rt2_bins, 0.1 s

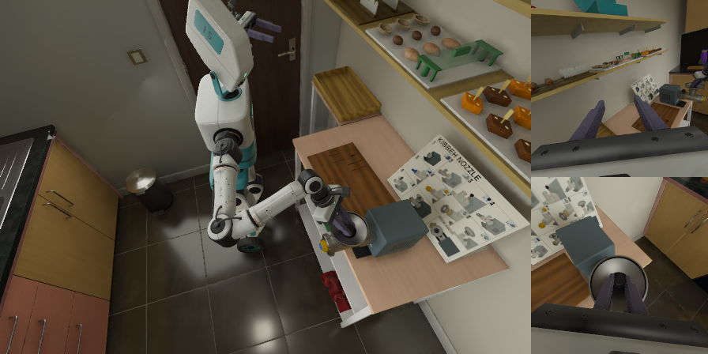R 453 -531 230, 51 -29 -81, -55 -84 -5, 24. L 281 270 523, 87 -47 -17, -49 -87 -6, 69. Base. Camera 224 -867 1075, -5 57 -82, 99 -6 -10

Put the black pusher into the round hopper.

0 128 128 128 128 128 128 173 128 128 128 128 128 128 118 128 128 128
